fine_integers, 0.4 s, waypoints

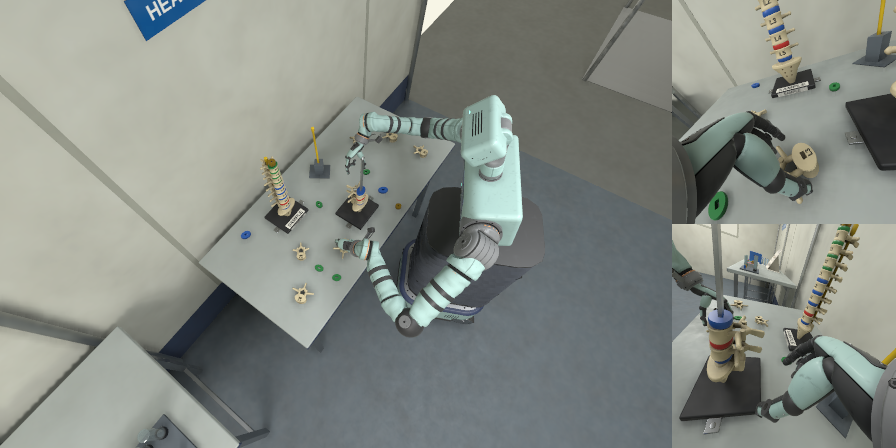R 523 -167 853, -25 42 -87, 82 56 4, 41, tips 13 3 105, 12 76 105, 6 36 62. L 509 140 758, 1 -42 -91, -100 -4 0, 43, tips 13 -1 104, 13 -77 105, 5 -37 63. Base. Camera 389 714 2056, 12 -45 -89, -98 -20 -4
52297,-16730,85301,-12401,-23810,-3757,4053,1316,292,10453,1228,7568,10517,550,3642,6201,50922,14009,75825,20212,-19442,4411,4262,1284,-145,10406,1292,-7660,10511,501,-3676,6278,0,0,0

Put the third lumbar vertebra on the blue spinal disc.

52303,-16713,85305,-12402,-23811,-3754,4052,1312,332,10454,1233,7559,10516,551,3620,6115,51388,13300,74287,20012,-19624,4479,3550,1284,-745,10407,1292,-7060,10511,503,-3677,6289,2,3,0
